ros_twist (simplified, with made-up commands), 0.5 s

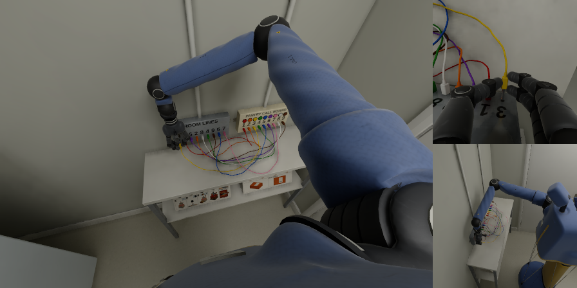R 761 -66 124, 3 -6 -100, 9 99 -6, 7, tips 0 -16 176, 15 14 178, -15 14 178. Base. Head -22 48. Camera 132 -34 797, 62 -25 -75, -37 -93 0

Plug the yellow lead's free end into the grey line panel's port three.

twist: {linear: {x: 0.014, y: -0.002, z: 0.000}, angular: {x: 0.00, y: 0.00, z: 0.00}}
gripper: {position: 0.000}
thumb: {thumb_x: 0.000, thumb_y: 0.000, thumb_z: 0.000}
index: {index_x: 0.000, index_y: 0.000, index_z: 0.000}
middle: {middle_x: 0.000, middle_y: 0.000, middle_z: 0.000}
cmd_vel: {linear: {x: 0.000, y: 0.000}, angular: {z: 0.000}}
head: {pan: 0.00, tilt: 0.00}
